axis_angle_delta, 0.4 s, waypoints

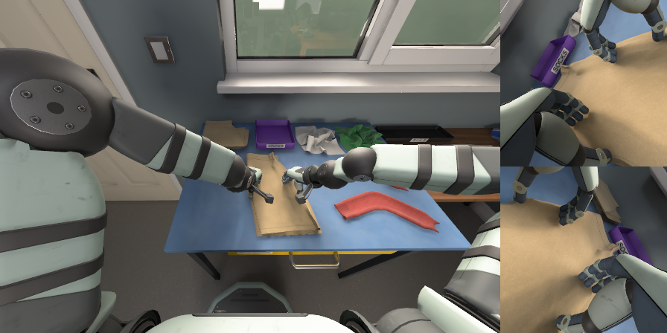R 460 -145 838, -1 0 -100, 89 46 -1, 53, tips 12 7 104, 18 72 105, 4 72 105, -11 72 102. L 456 -16 844, 0 -1 -100, -94 34 0, 53, tips 12 -6 104, 17 -72 105, 3 -72 105, -10 -73 102. Base. Head 0 49. Camera 132 -1 1329, 66 0 -75, 0 -100 0

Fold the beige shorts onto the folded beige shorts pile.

right position: 0.0 -0.1 -0.7; thumb: 0.1 -0.1 0.0; index: 0.0 -0.1 0.0; middle: 0.0 0.0 0.0; ring: 0.0 -0.1 0.0
left position: -0.1 -0.1 -0.8; gripper: 5.3; thumb: 0.0 0.0 0.0; index: 0.0 0.0 0.0; middle: 0.0 0.0 0.0; ring: 0.0 0.1 0.0
base: 0.0 0.0 0.0
